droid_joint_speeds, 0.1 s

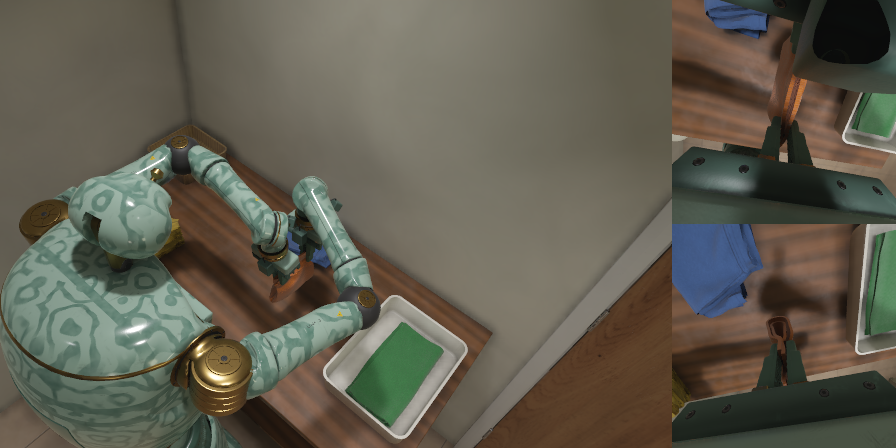R joints 86 21 -73 90 132 -137 -61, 493 -88 219, -5 -6 -100, 0 -100 6, 9. L joints 103 0 -94 99 118 -101 131, 394 -85 219, 13 -5 -99, 1 -100 5, 11. Torso joints 320. Base. Camera -149 -551 1249, 57 34 -75, 61 -78 10

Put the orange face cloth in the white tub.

[0.01, -0.01, -0.01, -0.01, 0.00, 0.00, 0.01, 0.93, 0.00, 0.02, 0.00, 0.02, 0.00, 0.00, 0.00, 0.92, 0.000, 0.008, -0.232, 0.00]
